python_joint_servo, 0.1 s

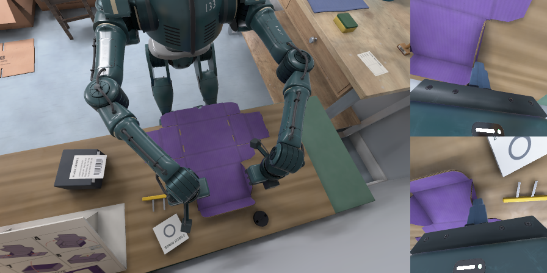R joints 88 12 -85 45 88 -86 -148, 633 -111 831, 6 10 -99, 0 -100 -10, 0. L joints 89 11 -87 45 89 -85 -148, 637 105 835, 9 -8 -99, 2 100 -8, 0. Torso joints 264. Base. Camera 684 -130 1463, -35 17 -92, 25 97 8
right.servo_j([1.533, 0.212, -1.480, 0.781, 1.536, -1.503, -2.576])
right.gripper.move(0.000)
left.servo_j([1.554, 0.200, -1.518, 0.786, 1.546, -1.475, -2.578])
left.gripper.move(0.000)
torso.move(0.264)
base.move(0.000, 0.000, 0.000)

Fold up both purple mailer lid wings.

right.servo_j([1.495, 0.206, -1.436, 0.779, 1.564, -1.450, -2.582])
left.servo_j([1.521, 0.188, -1.486, 0.772, 1.584, -1.421, -2.593])
torso.move(0.266)
